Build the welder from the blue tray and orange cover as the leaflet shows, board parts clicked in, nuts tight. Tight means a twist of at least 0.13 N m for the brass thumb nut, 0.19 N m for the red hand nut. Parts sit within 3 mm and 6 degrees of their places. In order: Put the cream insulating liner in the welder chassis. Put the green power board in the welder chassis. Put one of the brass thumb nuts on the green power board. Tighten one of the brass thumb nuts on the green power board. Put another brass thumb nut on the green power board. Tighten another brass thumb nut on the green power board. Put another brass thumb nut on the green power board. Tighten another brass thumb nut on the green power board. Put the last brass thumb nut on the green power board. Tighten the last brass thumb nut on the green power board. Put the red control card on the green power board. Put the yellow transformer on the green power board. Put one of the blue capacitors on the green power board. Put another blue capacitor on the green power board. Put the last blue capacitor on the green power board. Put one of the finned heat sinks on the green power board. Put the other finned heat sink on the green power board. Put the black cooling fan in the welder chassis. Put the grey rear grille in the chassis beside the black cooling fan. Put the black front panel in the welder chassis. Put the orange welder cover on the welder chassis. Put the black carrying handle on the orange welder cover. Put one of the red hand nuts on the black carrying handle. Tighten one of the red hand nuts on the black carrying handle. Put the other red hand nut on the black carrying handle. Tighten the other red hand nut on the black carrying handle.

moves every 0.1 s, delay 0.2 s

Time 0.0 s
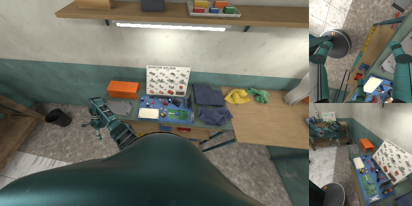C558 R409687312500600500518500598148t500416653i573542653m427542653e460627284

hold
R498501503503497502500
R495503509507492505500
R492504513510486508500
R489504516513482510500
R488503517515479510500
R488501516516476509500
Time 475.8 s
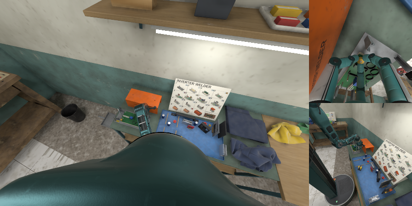C558 R474707344489599496473493404013t500486651i513507652m486508652e495646266

R500500500501468499500t500501500i499500500m501499500
R501500500502477500500t500501500
R501500499502496501500t500501500i497498499m502499499
R500500498501518501500t500504498i493496496m507496496
R500500499500532500500i492496496m508495496
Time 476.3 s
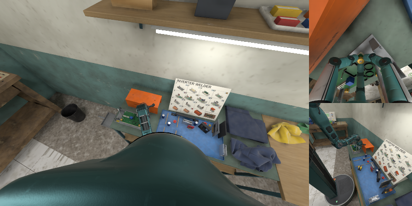C558 R474707345491599495498494400016t500485652i514508653m485509653e496646266

R499500499501523500500t500502498i496498497m505497497
R499499499502505499500t500498500i501500499m501499499
R499499499501482499500t500495501i504502500m498501500
R500500500501468500500t500499501i499500500m501500500
R501500500502477500500t500504499i494496498m505497498
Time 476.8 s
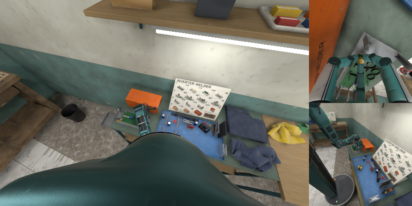C558 R474707344490599496472494404016t500484651i514508652m485508652e495646267

R501500499502495500500t500509496i489494495m510494495
R501499499501518501500t500510495i487492493m513492493
R500499499501532501500t500507497i491495495m510494495
R500499499502523500500t500501500i498499499m503498499
R500499500502505499500t500498501i501501501m499500500
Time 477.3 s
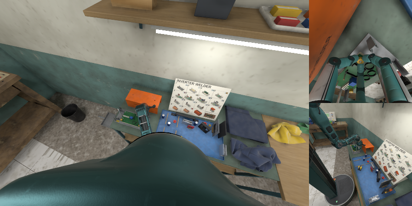C558 R474707344489599495480493402013t500486651i512507651m486508652e496646266

R500499500502482499500t500497500i502501500m499501500
R500499500502468499500t500500501i499500500m502499499
R501500500502477500500t500505498i493496497m507496497
R501500499502496501500t500510496i488493494m512493494
R501500499501518500500t500508496
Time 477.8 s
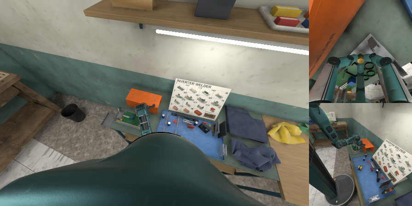C558 R474707345491599495492494401017t500483652i515508652m485509652e496646267

R500500499500532500500t500504498i494497497m507496497
R500500499501523500500t500501500i499499499m502499499
R500500499502505499500t500499500i501501500m499500500
R500500499501482499500t500498500i501501500m499501500
R500500500501468500500t500499500i499500500m501499500
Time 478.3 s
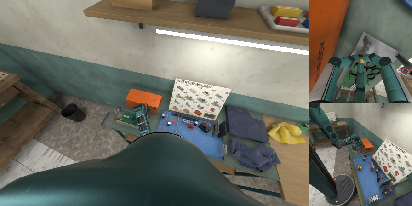C558 R474707345490599497468494406015t500486652i514508652m485508652e495646267

R501500500502477500500t500504499i495497498m505497498
R501500499502496501500t500508497i490494495m510494495
R501500499501518501500t500508496i489494494m512493494
R500500499500532500500t500506498i492495496m509495496
R500500499501523500500t500501499i498499499m503498498
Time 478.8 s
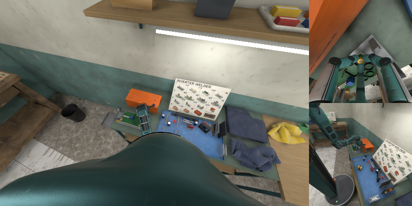C558 R474707345491599495492495400014t500486651i513507651m486508652e496646266

R500499499502504500500t500498500i501501500m499500500
R500499499501482499500t500497500i502501500m498501500
R500500500501469499500t500499501i499500500m501499500
R501500500502477500500t500504499i493496497m507496497
R501500499502495501500t500509496i488493494m512493494
